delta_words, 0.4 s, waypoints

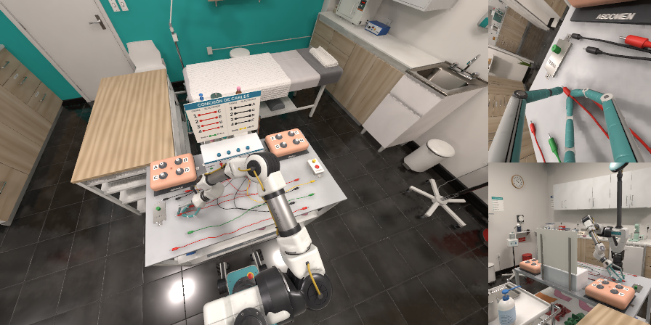R -359 957 271, -73 64 -24, 61 77 20, 14, tips 0 -22 199, 8 4 200, -8 5 200. Base. Camera 974, 0 84 55, 100 0 0

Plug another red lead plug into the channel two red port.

R right 64 up 84 away 83 cw 26 close 14t500500500i491499497m509499497
